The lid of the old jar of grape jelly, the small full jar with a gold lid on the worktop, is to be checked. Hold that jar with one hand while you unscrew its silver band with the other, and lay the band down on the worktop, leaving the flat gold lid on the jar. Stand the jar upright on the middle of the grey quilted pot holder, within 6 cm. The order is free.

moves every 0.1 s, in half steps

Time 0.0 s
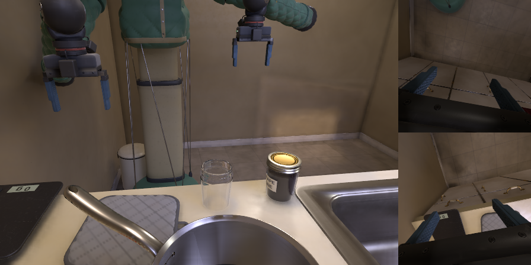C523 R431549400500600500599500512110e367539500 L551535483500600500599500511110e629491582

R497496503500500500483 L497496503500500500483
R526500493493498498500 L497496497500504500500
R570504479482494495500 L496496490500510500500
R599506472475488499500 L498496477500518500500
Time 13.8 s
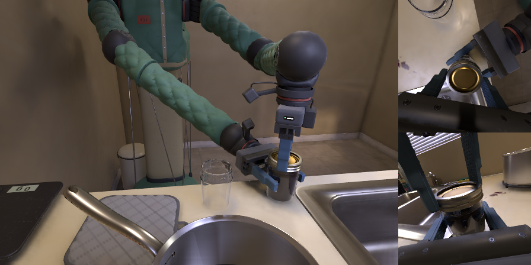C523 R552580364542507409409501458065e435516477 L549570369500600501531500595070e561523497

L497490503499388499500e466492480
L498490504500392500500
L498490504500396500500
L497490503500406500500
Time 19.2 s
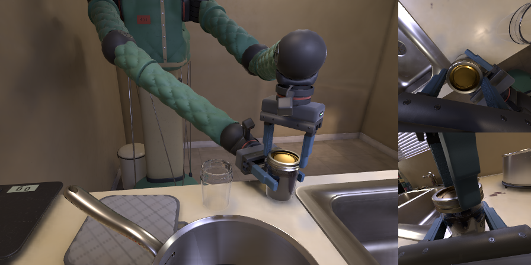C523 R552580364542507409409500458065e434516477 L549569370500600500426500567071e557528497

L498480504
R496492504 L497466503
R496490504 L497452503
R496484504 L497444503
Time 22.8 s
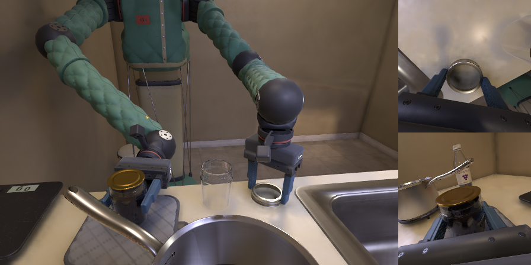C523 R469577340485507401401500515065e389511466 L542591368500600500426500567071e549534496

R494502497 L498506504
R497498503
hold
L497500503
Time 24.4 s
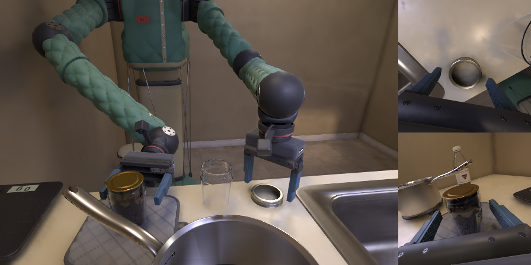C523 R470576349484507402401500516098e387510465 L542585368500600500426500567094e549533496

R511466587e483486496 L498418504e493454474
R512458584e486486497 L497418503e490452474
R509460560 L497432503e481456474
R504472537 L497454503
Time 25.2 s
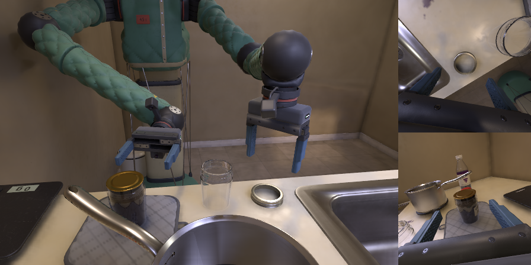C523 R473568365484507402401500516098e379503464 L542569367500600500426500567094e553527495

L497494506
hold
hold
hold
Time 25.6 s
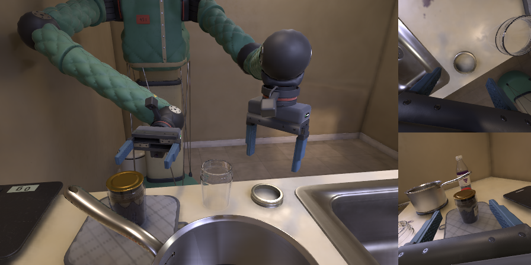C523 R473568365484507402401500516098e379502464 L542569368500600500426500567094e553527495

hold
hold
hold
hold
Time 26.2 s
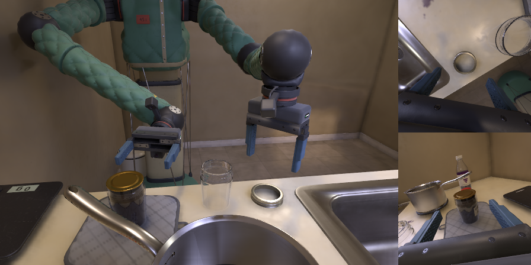C523 R473568365484507402401500516098e379502464 L542569368500600500426500567094e553527495

done
